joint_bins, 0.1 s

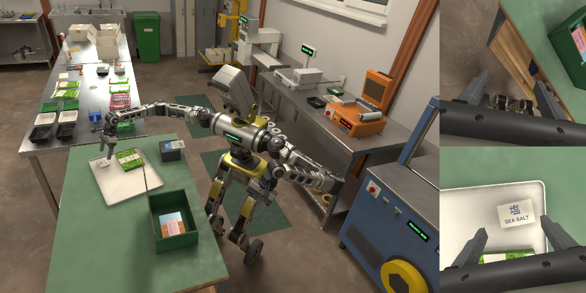R joints 66 80 -60 71 -96 73 2, 471 -598 925, 36 -7 -93, -20 -98 -1, 87. L joints 63 81 -40 128 -87 87 53, 384 287 1019, 37 -20 -91, 7 -97 24, 72. Torso joints 362. Base. Camera 1107 605 1880, -67 -46 -58, -59 80 5

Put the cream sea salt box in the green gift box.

128 128 128 128 128 128 128 202 128 128 128 128 128 128 128 167 128 128 128 128
